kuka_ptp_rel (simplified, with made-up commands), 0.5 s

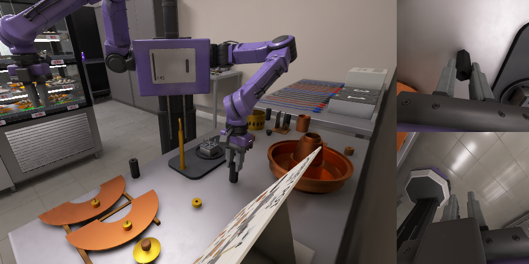R joints 157 -13 -44 117 49 -68 -43, 380 -439 272, 1 0 -100, 10 -100 0, 18. L joints 101 38 59 94 76 78 -20, 525 185 68, 0 0 -100, -76 -65 0, 25. Torso joints 725. Base. Camera 1086 10 455, -91 9 -41, 11 99 -2

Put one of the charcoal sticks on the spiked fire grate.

R: PTP_REL {A1 -0.05, A2 -0.01, A3 0.04, A4 -0.07, A5 0.01, A6 -0.03, A7 0.08}
L: PTP_REL {A1 6.51, A2 0.26, A3 2.56, A4 16.31, A5 -1.63, A6 4.31, A7 14.91}
L: GRIP(0.3)
